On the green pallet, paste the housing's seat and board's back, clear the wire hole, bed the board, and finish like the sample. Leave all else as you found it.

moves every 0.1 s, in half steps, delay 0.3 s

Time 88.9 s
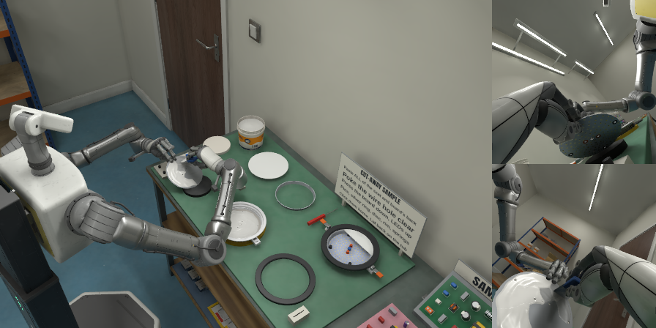C541 R444820620438557554455418535003t517540634i526559635m505559635r489546560e466822503 L423825626575529441476596518000t517460633i526448635m507448634r489453560e304836625

R555530456493500490500t500547471 Lt498455473
R556532454491500489500t500547472 Lt498455473
R551528460493500490500t500547472i493473485 Lt498455473
R539522468494500492500t500547472e514484486 Lt498455473
R520512483t500547472e510486496 Lt498455473
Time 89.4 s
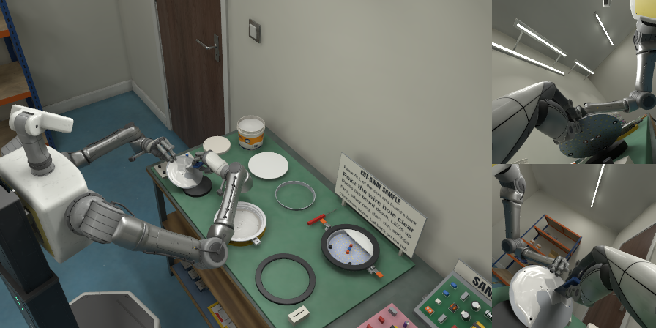C541 R452824614440561552452421538003t517540634i526559635m505559634r489546560e468821499 L423825626575529441477596518000t517460633i526448635m507448634r489453560e304836625

R497498500t500547472 Lt498455473
R476488516501500501500t500547472m500481489 Lt498455473
R461480529504500504500t500547472 Lt498455473
R458478529506500506500t500547472 Lt498455474
R465482524504500504500t500547472 Lt498455474
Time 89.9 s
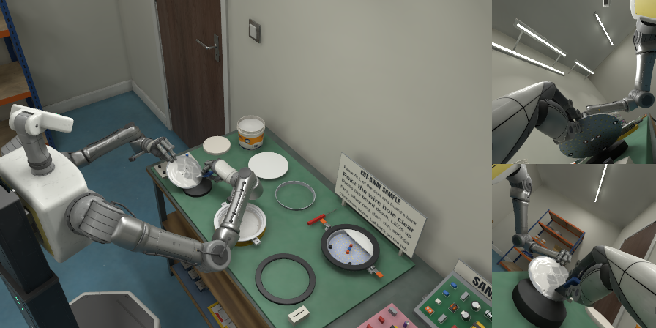C541 R460829607444566550448425541003t517540634i526559635m505559634r489546560e471819495 L423825626575529441477596518000t517460633i526448635m507448634r489453560e304835625

R478488514503500503500t500547472 Lt498455474
R489494506t500547472 Lt498455473
Rt499547472 Lt498455473
Rt499547472 Lt498455473
Rt499547472 Lt498455473
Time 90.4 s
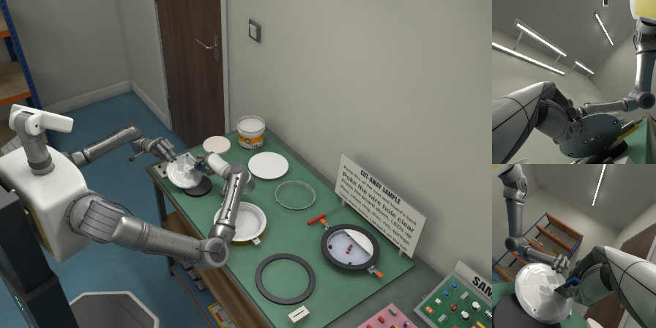C541 R452824613441562552451422538003t517540634i526559635m506559634r489546560e469821499 L423825626575529441477596518000t517460633i526448635m507448634r489453560e304835625

R501502496t499547472 Lt498455473
R510506490499500499500t499547472 Lt498455473
R521512481496500496500t499547471 Lt498455473
R535518473496500493500t499547471 Lt498455473
R536520471496500493500t499547471 Lt498455473
R528516477496500493500t499547471e513488490 Lt498455473
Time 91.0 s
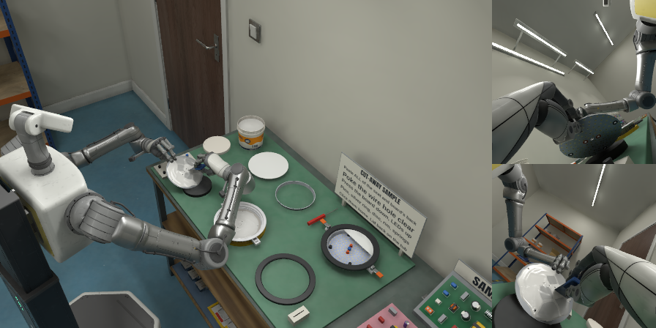C541 R453825613441562552451422538003t517540634i526559635m506559634r489546560e469821498 L423825626575529441477596518000t517460633i526448635m507448634r489453560e304835625

R510506490497500497500t499547471e508490497 Lt498455473
R489494506500500500500t499547471 Lt498455473i492522488
R466482523504500504500t499547471 Lt498455473
R448472536507500507500t499547471 Lt498455473
R438468543507500510500t499547471 Lt498455473i492523487
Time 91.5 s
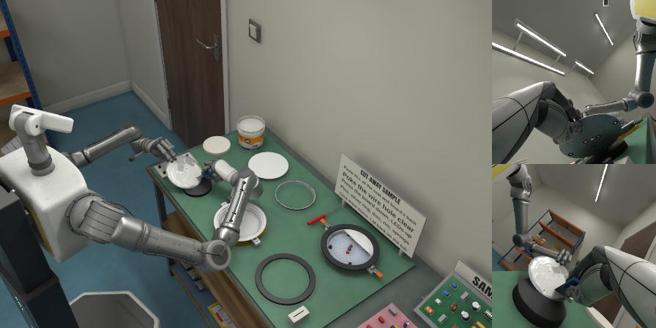C541 R460829607444566550448425541003t517540634i526559635m506559634r489546560e471819495 L423825626575529441477596518000t517460633i526448635m507448634r489453560e304836625

R437466544507500510500t499547471 Lt498455473
R444470540507500507500t499547471 Lt498455473m497519487
R449480532507500507500t498545473i493472484m499479488e485508530 L503496494501500499500t498455473
R473490516504500504500t498544474i493470483m499478486 Lt498454473
R499504496500500500500t498544474m498478487 Lt498454473m497517488
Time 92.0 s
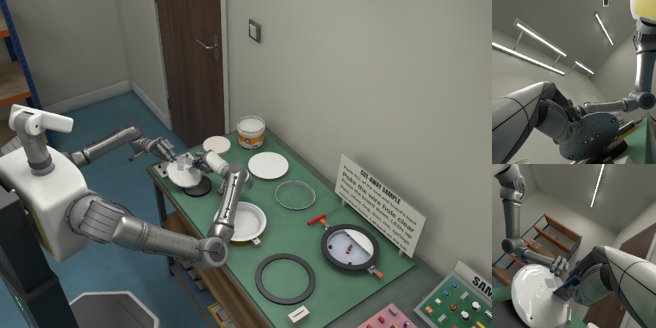C541 R449822616440560553453420537002t517541633i526559635m506560635r489546560e468821500 L423825626575529441476596518000t517460633i525448635m507449633r489453560e304835625

R525518477497500494500t498544474i493471484 L503496497t498455473
R545526463494500492500t498546473m498480489 Lt498455473
R553530457493500490500t498546472m497482490 Lt498455473
R555532456493500490500t498546472m498481489 Lt498455473
R551528460493500490500t498546472m499480489 Lt498455473
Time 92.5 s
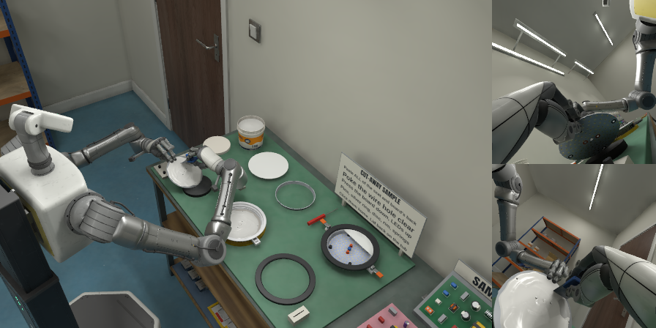C541 R446821618439558553454419536003t517540634i526559635m508560635r489546560e467822502 L423825626575529441477596518000t517460633i525448635m507449634r489453560e304835625

R539522468494500492500t498547472m499481489e515486484 Lt498455473
Rt498547472 Lt498455473
R494496503500500500500t498547472m499481489 Lt498455473
R476484516503500503500t498547472 Lt498455473
R466476523503500503500t498547471 Lt498455473
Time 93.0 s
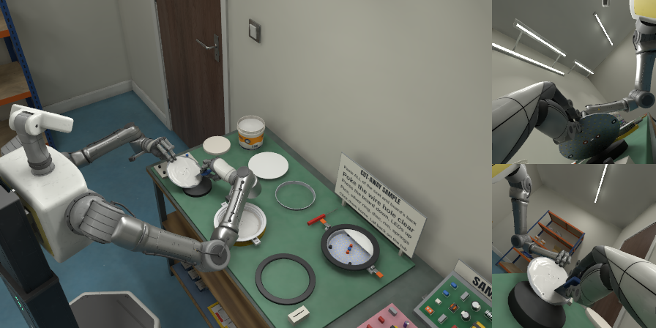C541 R460829608443566550448425540003t517540634i525559635m506559634r489546560e470819495 L423825626575529441477596518000t517460633i525448635m507449634r489453560e304835625

R476464513503500503500t498547472m497482490 Lt498455473
R497446494t498547472 Lt498455473m497518488
R517438472496504496500t498547472 Lt498455473
R524444450486508489500t498547472i493473485e539452446 Lt498455473
R525452438480512483500t498547472 Lt498455473
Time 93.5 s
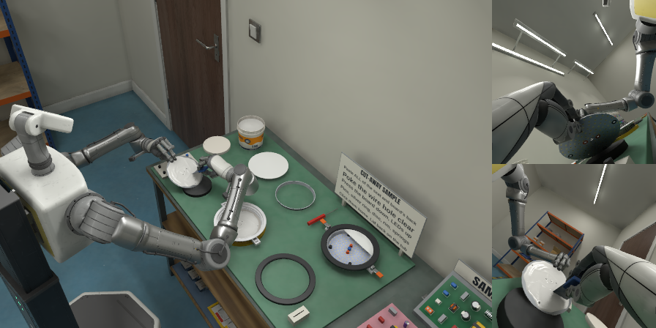C541 R456825611442564551450423539003t517540634i526559635m509560635r489546560e470820497 L423825626575529441477596518000t517460633i525448635m507448634r489453560e304836625

R528456432479514479500t498546472i493473485 Lt498455473
R528460432477514478500t498546472i493474486 Lt498455473
R526462433474514478500t499546472 Lt498455473
R529464430474514478500t499546472i493473485 Lt498455473
R533464429476514479500t499546472e522420438 Lt498455473
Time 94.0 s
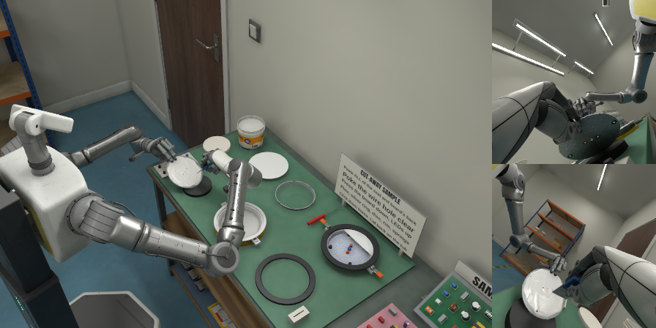C541 R462811598454576546445435553003t517540634i527558635m509560635r489546560e479807482 L423825625575529441477596518000t517460633i525448635m507448634r489453560e304835625

R543468427479512482500t499546472m496481489e515424442 Lt498455473
R554474427481510485500t499546472 L499498499t498455473
R564484429484508487500t499546472i493474485 Lt498455473
R573492431489504492500t499546472 Lt498455473
R579498434493502493500t499546472 Lt498455473
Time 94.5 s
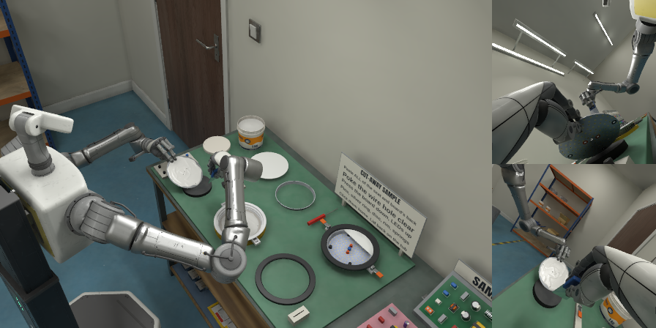C541 R472803579476592532443460572003t517541634i526559635m509560635r489546560e486787463 L423825625575529441477596518000t517460633i525448635m507448634r489453560e304836625

R581502437494502494500t499546472i493474486 Lt498455473
R581502437493504496500t499546472m496480489 Lt498455473
R581502437493502496500t499546472 Lt498455473
R580502438494502497500t499546472e498484490 Lt498455473
R577504441496502496500t499546472e503486500 Lt498455473
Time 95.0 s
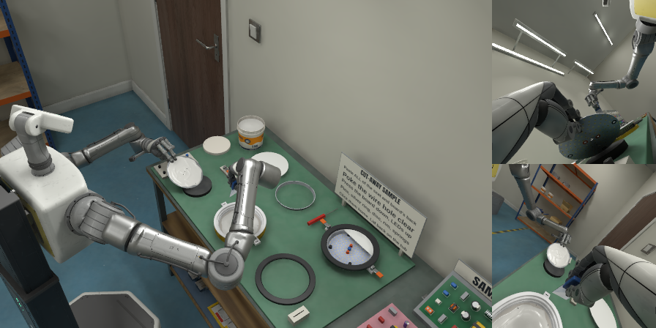C541 R493802561485596524444471578003t517540634i526558635m509560635r489546560e485778452 L424825625575530441477596518000t517460633i525448635m507448634r489453560e305836625

R565502451496502496500t499546472e503488503 Lt498455473
R545500466496502496500t499546472 Lt498455473
R525500480t499546472m496480488 Lt498455473
Rt499546472 Lt498455473
R499498499t499546472 Lt498455473
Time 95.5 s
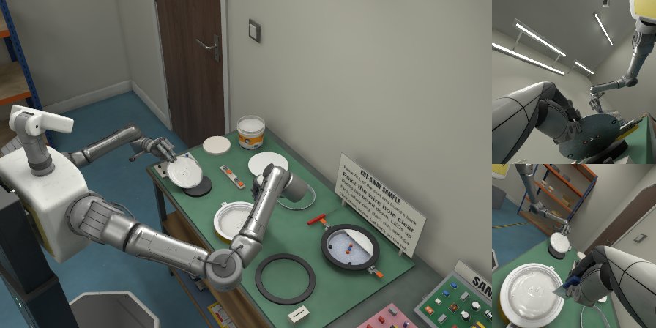C541 R514803545488597521446476580003t517541634i526559635m509560635r489546560e484774448 L424825625575530441477596518000t517460633i525448635m507448634r489453560e305836625

Rt499546472 Lt498455473
Rt499546472 Lt498455473
Rt499546472 Lt498455473
Rt500546472 Lt498455473
R496496501t500546472 Lt498455473
Rt500546472 Lt498455473i492524486
Rt500546472 Lt498455473
Rt500546472i493474486 Lt498455473
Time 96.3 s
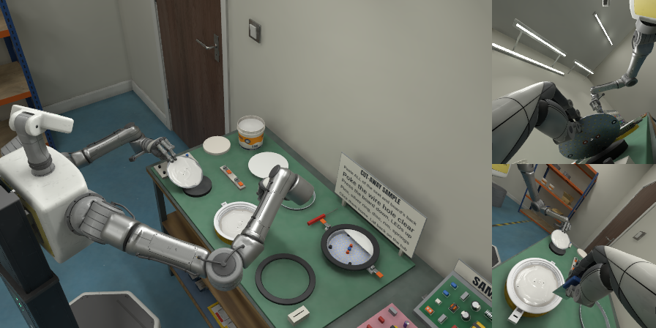C541 R517803542489598519446478581003t517541634i526559635m509560635r489546560e484773448 L424825625575530441477596518000t517460633i525448635m507448634r489453560e305836625

Rt500546472 Lt498455473m497517489
Rt500546472m496479488 Lt498455473
R501498487499500499500t500546472i493475487 Lt498455473
R505500469t500546472 Lt498455473m497517489
R512502439494500497500t500546472i493475486 Lt498455473
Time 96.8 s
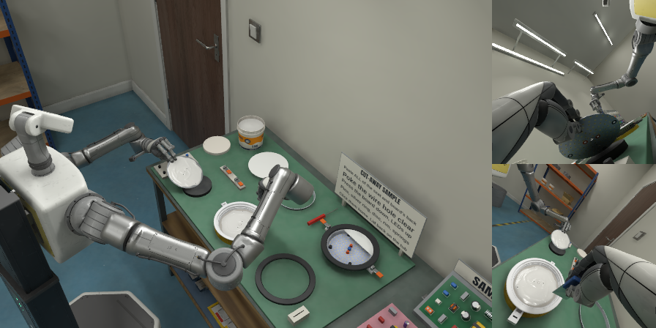C541 R517803542489598519446478581003t517540634i527559635m509560635r489546560e484773449 L424825625575530441477596518000t517460633i525448635m507448634r489453560e305836625

R519504412493502496500t500546472 Lt498455473
R523506391490502496500t500546472 Lt498455473
R526508380490502496500t500546472 Lt498455473
R527508378490502496500t500546472m497479487e475462451 Lt498455473m497518488
R527508378489502494500t500546472 Lt498455473
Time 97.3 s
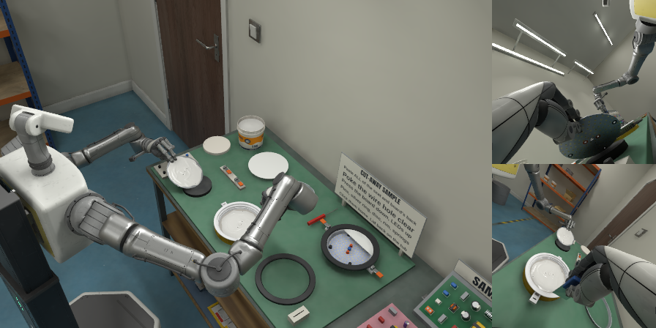C541 R521804527492598516446482582003t517540634i526559635m508560635r489546560e482770442 L424825625575530441477596518000t517460633i525448635m507448634r489453560e305836625

R527506378489500494500t500546472 Lt498455473
R527506378489500494500t500546472 Lt498455473m497517489
R527508375489502494500t500546472 Lt498455473
R526510377489502494500t500546472 Lt498455473
R526510385489502494500t500546472 Lt498455473
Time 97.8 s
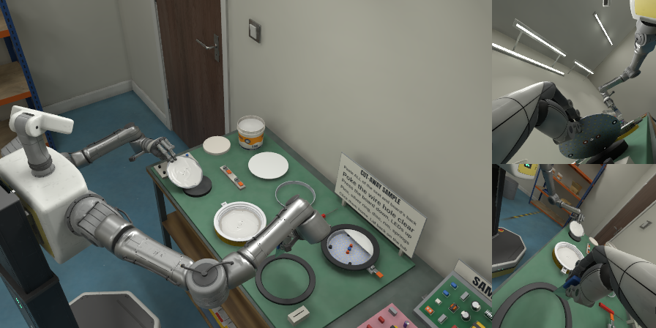C541 R529807495497600508447492584003t517540634i526559635m506560635r489546560e474760428 L424825625575530441477596518000t517460633i525448635m507448634r489453560e304836625

R523512397489502494500t500546472e497490494 Lt498455473
R515524425491500497500t500546472e500502500 Lt498455473
R507536453493500499500t500546472 Lt498455473
R503542480t500546472 Lt498455473
R499532496t500546472 Lt498455473
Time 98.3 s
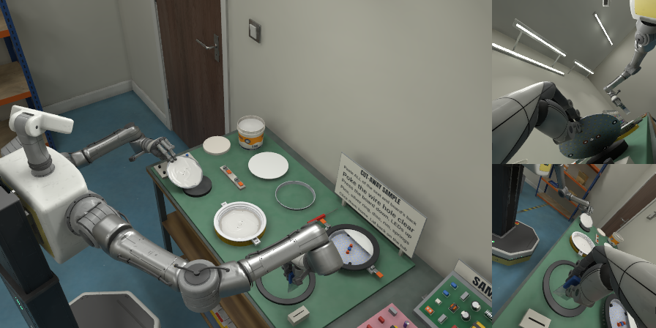C541 R537810465501600499448501585003t517540634i526559635m506560635r489546560e470755423 L424825625575530441477596518000t517460633i525448635m507448634r489453560e305836625

R497518500t500546472 Lt498455473
Rt500546472 Lt498455473
Rt500546472 Lt498455473
Rt500546472 Lt498455473
R496498499t500546472 Lt498455473
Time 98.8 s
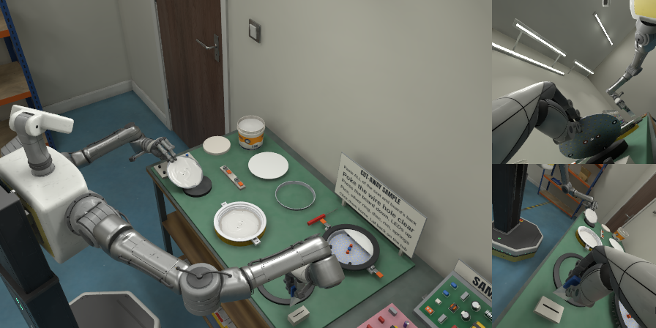C541 R538818461501600497448503585003t517540634i526559635m506560635r489546560e470758423 L424825625575530441477596518000t517460633i525448635m507448634r489453560e305835625

R503500494497500503500t500546472 Lt498455473
R511502489493500510500t500546472 Lt498455473
R520508483487498516500t500546472 Lt498455473
R521512481485498519500t500546472 Lt498455473
R513514490489498514500t500546472 Lt498455473
R503514497t500546472 Lt498455473
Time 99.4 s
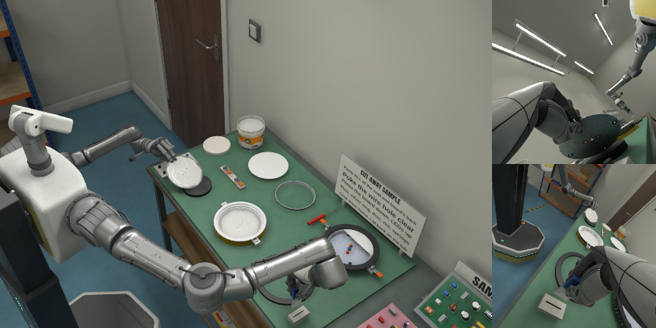C541 R540819459497600494448504585003t517540634i526559635m506560635r489546560e473761425 L423825625575530441477596518000t517460633i525448635m507448634r489453560e305835625

R496512499t500546472 Lt498455473
R494508497t499546472 Lt498455473
R496506499t499546472 Lt498455473
R497504500t499546472 Lt498455473
Rt499546472 Lt498455473i492523487
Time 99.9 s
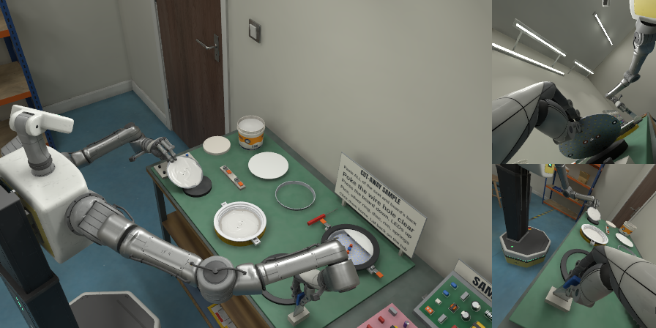C541 R542823456489599488446504584003t517540634i526559635m506560635r489546560e479768437 L424825625575530441477596518000t517460633i525448635m507448634r489453560e305835625

R496498501t499546472 Lt498455473
Rt499546472 Lt498455473
Rt499546472 Lt498455473i492522487
Rt499546472 Lt498455473
R499498501t499546472 Lt498455473
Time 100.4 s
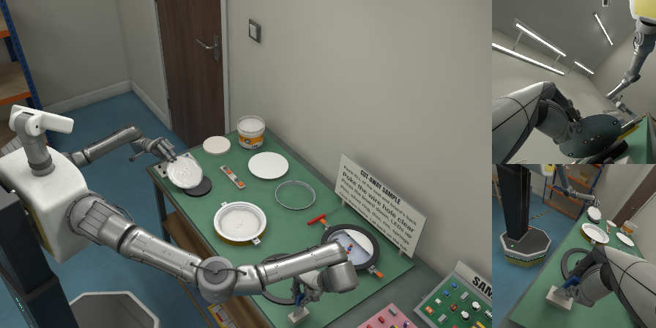C541 R542824457489599488446504584003t517540634i526559635m506560635r489546560e479769437 L424825625575530441477596518000t517460633i526448635m507448634r489453560e305835625

R500498503t499546472 Lt498455473
R500502503t499546472 Lt498455473
R497504500500500497500t499546472 Lt498455473
R493504496504500493500t499546472 Lt498455473
R487500493508500489500t499546472 Lt498455473
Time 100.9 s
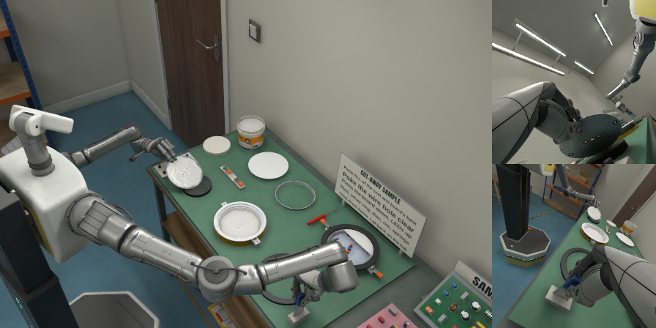C541 R543825457489599488446504584003t517540634i526559635m506560635r489546560e480769437 L424825625575530441477596518000t517460633i526448635m507448634r489453560e305835625

R486500492510500487500t499546472 Lt498455473
R487500493508500489500t499546472 Lt498455473
R489506497507500490500t499546472 Lt498455473
R493512499t499546472 Lt498455473
R496514499t499546472 Lt498455473
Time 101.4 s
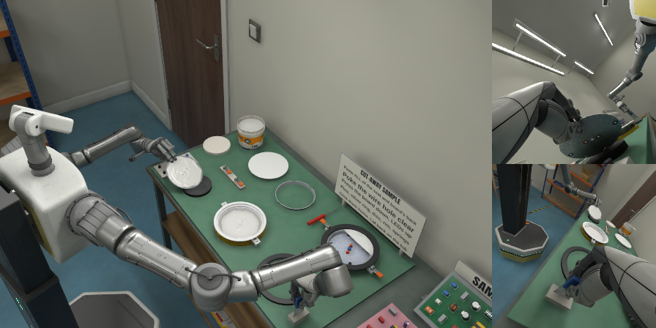C541 R542826456497600493447504584003t517540634i526559635m506560635r489546560e476768431 L424825625575529441477596518000t517460633i526448635m507448634r489453560e305835625

R497510500501500499500t499546472 Lt498455473
R497504500t499546472 Lt498455473
Rt499546472i493474486 Lt498455473
Rt499546472 Lt498455473
Rt499546472 Lt498455473
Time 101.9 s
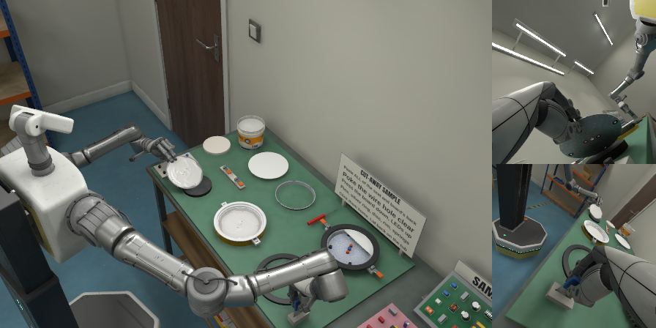C541 R541829456500600495447504584003t517540634i526559635m506560635r489546560e473768427 L424825625575530441477596518000t517460633i526448635m507448634r489453560e305835625

Rt500536482i495480490m499484491 Lt498455473
R494498500t498513495i498493497m500494497 Lt498455473
Rt500499500i501500500m501500500 Lt498455473
Rm502501500 Lt498455473
Ri501501500m500501500 Lt498455473
Rt500501500m500501500 Lt498455473
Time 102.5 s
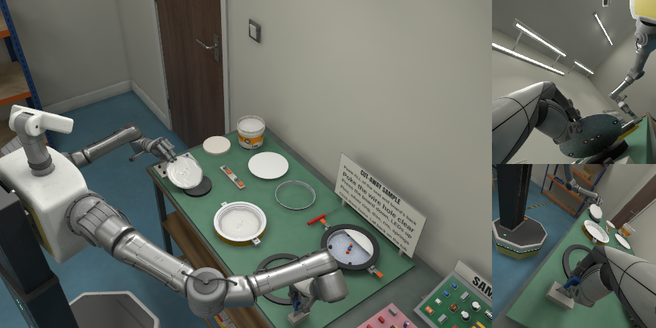C541 R541830456500600495447504584004t517539634i523559635m504560634r489546560e473768426 L424825625575530441477596518000t517460633i526448635m507448634r489453560e305835625

Rt500499499i500503499m500503499 Lt498455473
Rt499494499i500507499m500507499r500499503 Lt498455473
Rt499491499i500510500m500510500r500499506 Lt498455473
Rt498490500i500511501m500511501r500499506 Lt498455473
Rt499494501r500499506 Lt498455473
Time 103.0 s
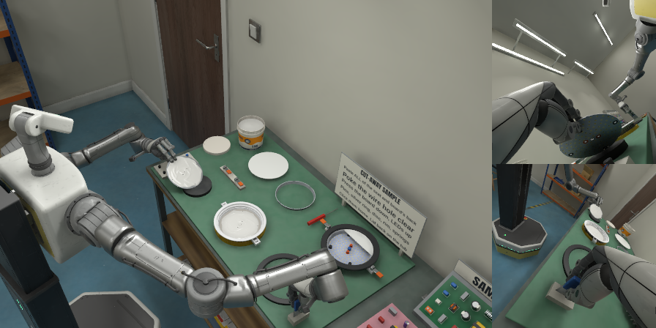C541 R541830456500600495447504585009t516537634i526562635m506563635r489546560e473768426 L424825625575530441477596518000t517460633i526448635m507448634r489453560e305835625

Rm501502501r500499505 Lt498455473
Rr500499504 Lt498455473
Lt498455473m497518488
R497496500 Lt498455473
R497484500 Lt498455473
